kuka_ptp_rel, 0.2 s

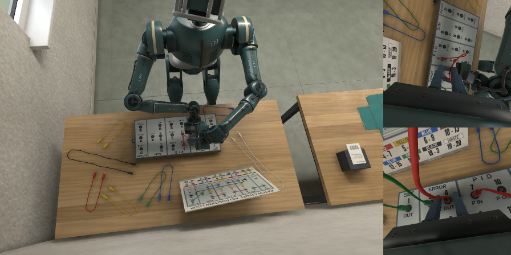R joints 67 26 -94 110 23 -82 91, 495 -51 58, 68 0 -74, 0 -100 -1, 30. L joints 86 3 -77 56 105 -87 -38, 518 -77 208, -21 -41 -89, -98 6 20, 20. Torso joints 370. Base. Camera 825 -157 1243, -33 8 -94, 11 99 4

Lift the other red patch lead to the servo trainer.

R: PTP_REL {A1 0.15, A2 0.17, A3 0.20, A4 1.10, A5 0.16, A6 -0.93, A7 0.17}
L: PTP_REL {A1 0.29, A2 0.22, A3 0.21, A4 0.06, A5 0.13, A6 -0.38, A7 0.00}
